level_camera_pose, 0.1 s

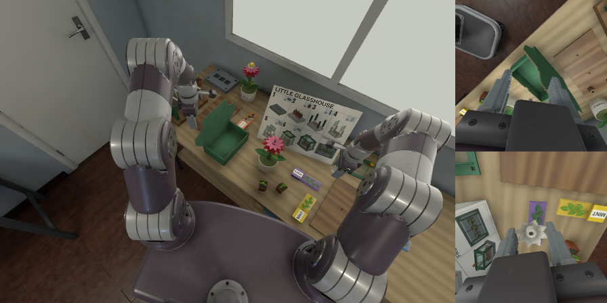R 468 796 365, 1 100 1, -38 1 -93, 46. L -142 678 543, 0 100 -1, 2 1 100, 60. Base. Camera 1794, 0 87 50, 100 0 0
R617699341501600501462501407046 L465669386500600499502501600060 B500500500

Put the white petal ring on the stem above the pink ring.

R604693346500600500462500407044
